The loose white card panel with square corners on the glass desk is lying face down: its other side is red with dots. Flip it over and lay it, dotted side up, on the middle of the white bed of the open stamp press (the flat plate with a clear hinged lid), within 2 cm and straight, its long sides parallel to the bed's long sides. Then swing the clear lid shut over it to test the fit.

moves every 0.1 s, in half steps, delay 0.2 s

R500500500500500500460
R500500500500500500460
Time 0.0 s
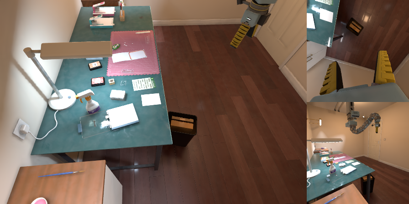C554 R594603406502600499575499566092e591547463

R500502500500500500460
R500502500500500500460
R500502500500500500460
R500500500500500500464
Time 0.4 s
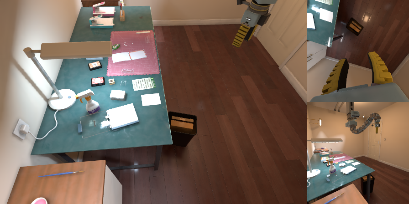C554 R594603406502600499575499566037e591547462

hold
hold
hold
B501500500
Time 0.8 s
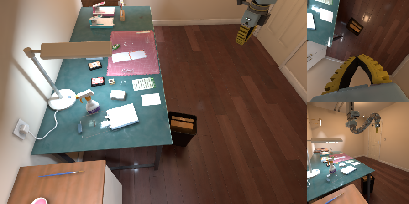C554 R594603406502600499575499566000e591547463

B507500498
B517500496
B529500494
B540500492
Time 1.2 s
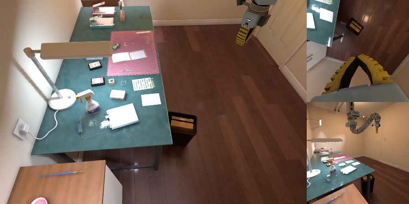C554 R593603403502600499576499565000e590547459

B549500489
B555501487
B560502486
B563502486
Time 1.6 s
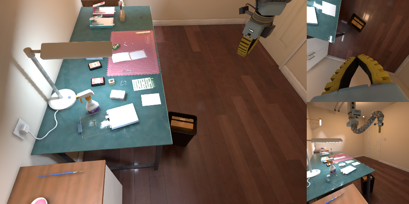C554 R589603381502600499578499563000e588547437

B564503486
B562504487
B558504487
B552504488
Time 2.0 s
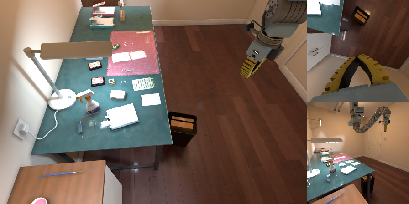C554 R583603351502600499580499560000e585547407

B545504490
B536504492
B526503494
B514501497
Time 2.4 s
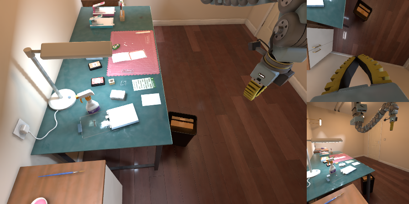C554 R579603329502600499582499557000e582547386

hold
hold
hold
hold
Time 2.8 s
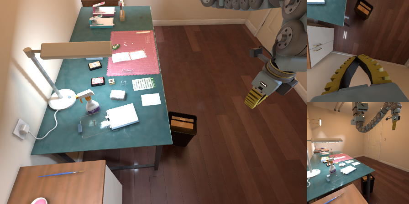C554 R578603326502600499583499556000e582547382

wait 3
R498502499500498500500
R495504497499496502500
R494504495499494502500
R494506493499490502500
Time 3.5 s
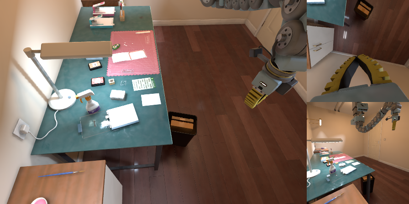C554 R577604326501600499582500557000e582547382

R489508491497488503500
R491510490497488505500e500518494
R491510490497486505500e500526492
R488514489497484505500e498524492
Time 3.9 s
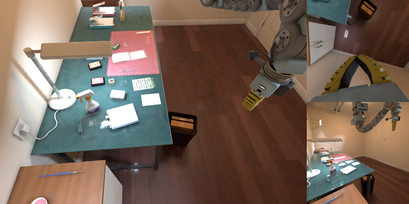C554 R576605324499600497577503563000e581549381

R484518488498482507500
R481516487496480507500
R483516486496478507500
R483520486497474509500
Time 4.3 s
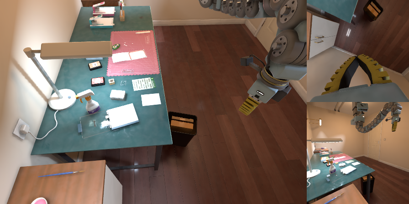C554 R573608322495600496568507573000e581554380

R483524484498472509500e498538494
R483528486498472509500e496542493
R481528487499470511500
R481528487499468511500
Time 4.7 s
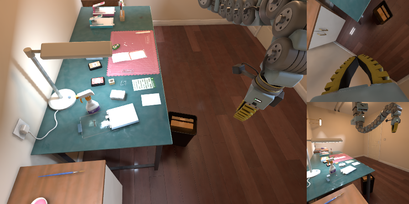C554 R569613318489599492551512585000e580561378

R481530485499466511500
R481538487499464511500e490560495
R482540489501462512500
R483540491501460512500
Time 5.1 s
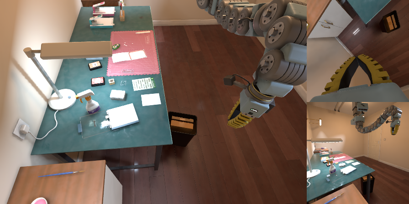C554 R565620315484598489527515595000e579571377

R483542492501460512500
R482546495503460512500
R483546492503458512500
R482548495504458513500
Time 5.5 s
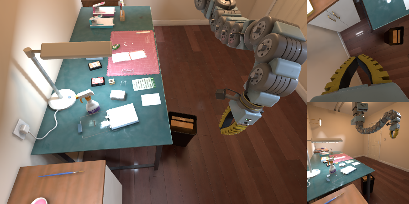C554 R561629313479597485495514599000e577583378

R481548499503460516500
R479548500503462516500
R479544500503462516500e487566512
R478544502503464518500e488570516
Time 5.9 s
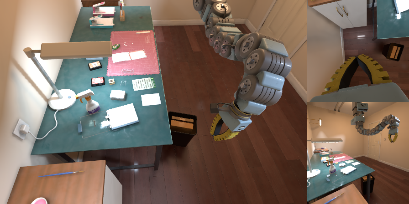C554 R556640313474595481463508592000e575596380

R475544507501466518500
R480544510501466518500
R477544513503468518500
R476544518505468515500
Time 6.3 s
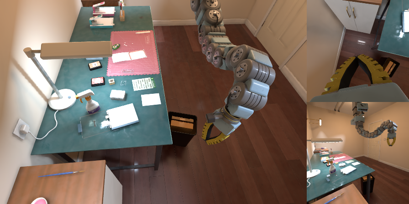C554 R552649313467591475438500579000e573611384

R475542522505470515500
R476540524505470515500
R478542525505470515500e504560536
R476538530505472515500e509558539
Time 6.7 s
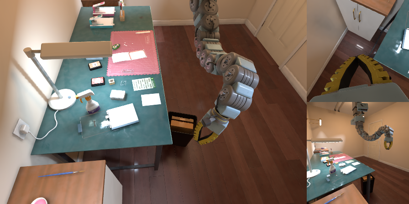C554 R546659318463588469422488561000e570624391

R471540538506472515500e505558546
R469540543506476513500e495552545
R468534539506478513500e494546543
R469536544508478512500e497544545
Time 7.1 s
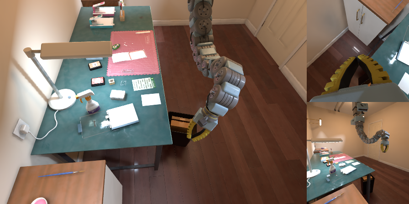C554 R541667325461585465412477543000e571636401

R467534549507480510500e497542547
R465530550509482510500e498536544
R461528553509484510500e498532542
R462526555509486510500e500528542
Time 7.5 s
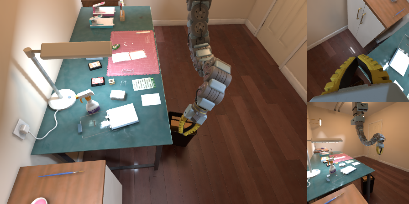C554 R534675335460584463409468526000e570646411

R459528560509488510500e501528546
R459524560509490508500e502524543
R459526564511492509500e502524541
R459524566511492509500e502520541
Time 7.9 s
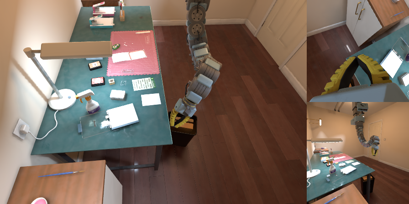C554 R525680348458583463409460514000e570652421

R457522567511494507500e502516541
R458526571512496507500e503516539
R460522570510496505500e504512536
R463520571510496505500e504510534
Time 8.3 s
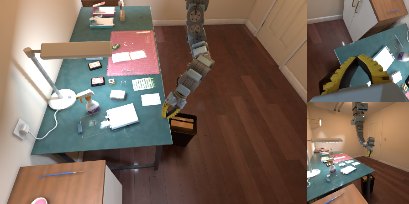C554 R515686364456583467411455505000e570656431

R463520573512498505500e503510532
R466518568512498505500e500508529
R467516570512500505500e502508529
R470516569512500505500e504506526
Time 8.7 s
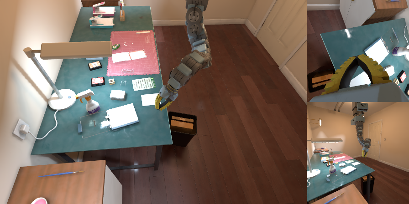C554 R507690380454584473413452498000e571658439

R472516567514500504500e505504524
R475514564513500502500e502504522
R479514563511500501500e502504522
R480512560509502502500e502502520
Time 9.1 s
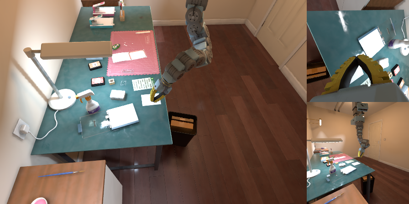C554 R500694396452585480414450493000e572659445

R484510553511502501500e503502516
R487510548511500501500e502502514
R488510545509500502500e502502514
R489508541506502500500e501500512
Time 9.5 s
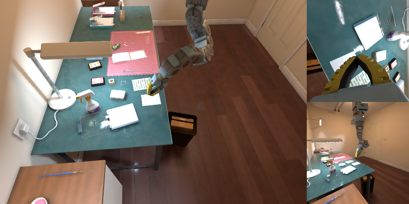C554 R496697409451586486414450489000e572660449

R491504534506502500500e501500510
R493502527e500502508
R496504520504500501500e502502506
R496504514e501500502
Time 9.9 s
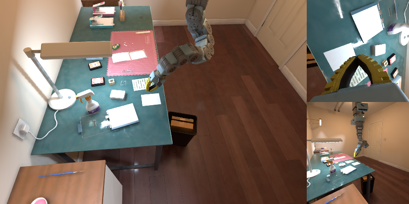C554 R494698418451587490414450487000e572660452

R498502507
hold
hold
hold
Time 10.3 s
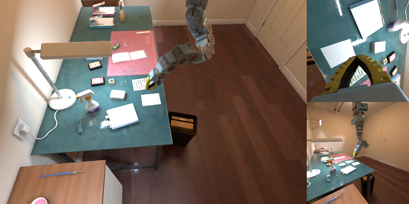C554 R493699420451587492414450487000e573660453

R499530498
R499562496502502499500
R498580499
R499586498e505526511
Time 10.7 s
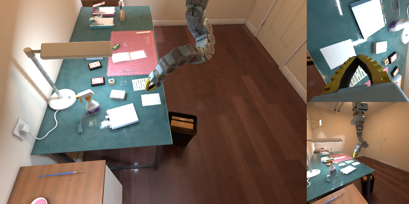C554 R493706420451587493414450487000e573662453

R502576499e505522509
R503558497e503518510
R500540500e500514508
R500530500
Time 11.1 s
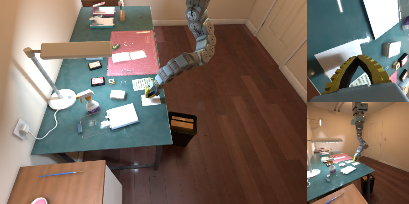C554 R493722419451587494414450487000e573668455

R500520500
R500512500
R500506500
hold
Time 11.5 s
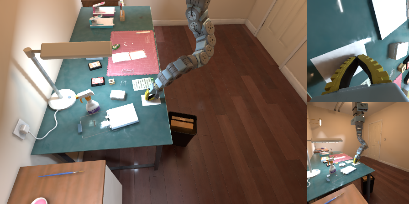C554 R493727419451587493414450487000e572669456

hold
R509504502
R520504504
R531504506
R540506507
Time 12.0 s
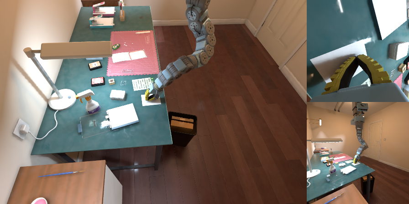C554 R493727419450586493415450487000e574669456

R546506507
R531504506
R531504506
R531504507e526490509
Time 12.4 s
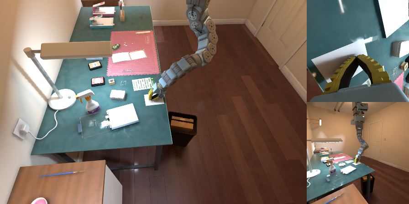C554 R500727420450586492414450487000e579668459

R535506506e527488507
R539504505
R530504504
R531504506
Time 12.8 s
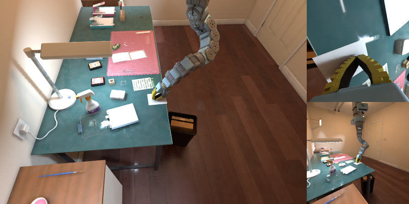C554 R506727421450587493414450487000e584666461

R533504505
R535506506
R524504505
R507504502
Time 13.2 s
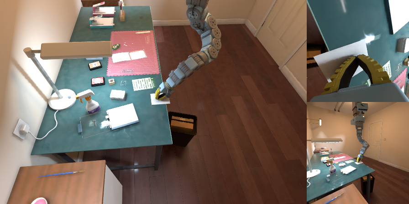C554 R512727422450586492415450487000e589665464

hold
hold
R502502501
R502500501
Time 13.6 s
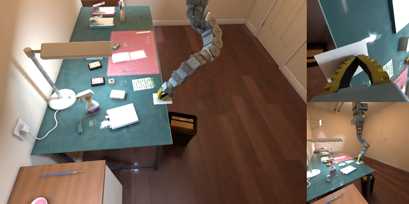C554 R514727422451587493414450487000e589664464

R502498501
R502496501
R501490502
R500482500
